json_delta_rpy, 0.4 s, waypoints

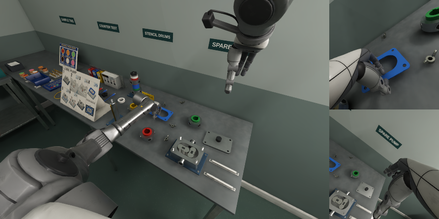R 558 74 508, 0 0 -100, 100 0 0, 104, tips 9 -10 133, 25 112 135, 7 113 135, -11 113 131. L 708 464 29, 0 -7 -100, -100 1 0, 5, tips 17 -37 123, 18 -67 124, 7 -49 68, -11 -46 61. Base. Head 31 41. Camera 129 47 720, 64 39 -66, 52 -85 0

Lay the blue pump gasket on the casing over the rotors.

{"right": {"position": {"x": -0.4, "y": -0.2, "z": 0.2}}, "left": {"position": {"x": -0.6, "y": 0.5, "z": 87.9}, "rotation": {"roll": -0.1, "pitch": 0.0, "yaw": -0.1}, "grip": 0.00, "thumb": {"thumb_x": 1.0, "thumb_y": -13.1, "thumb_z": -5.1}, "index": {"index_x": 2.3, "index_y": 13.3, "index_z": -6.5}, "middle": {"middle_x": 0.0, "middle_y": 0.0, "middle_z": -1.0}, "ring": {"ring_x": 0.0, "ring_y": -0.1, "ring_z": 0.7}}, "base": {"forward": 0.1, "left": 0.0, "turn_left": 0.0}}
